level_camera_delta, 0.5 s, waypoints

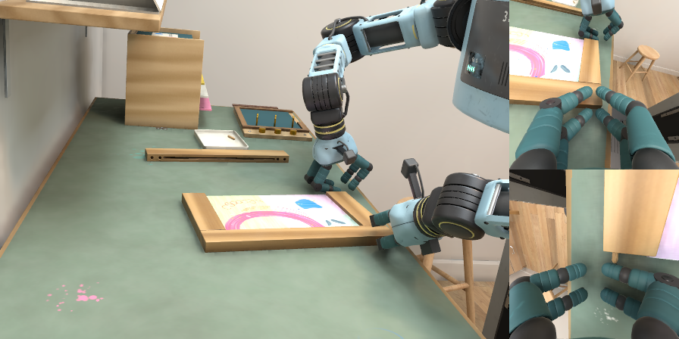R 221 396 1123, 33 93 14, -90 35 -25, 16, tips 19 -16 109, 19 16 109, -19 16 109, -19 -16 109. L 262 366 872, -14 54 83, 95 -18 27, 4, tips 19 10 131, 19 -10 131, -19 -10 132, -19 10 132. Base. Camera 396, 3 31 95, 99 -10 0

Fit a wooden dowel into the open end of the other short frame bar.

R450458564521577512501t500500500i500500500m500500500r500501500 L485499496500500500499t500500499i500500500m500498500r500501500 B500500500
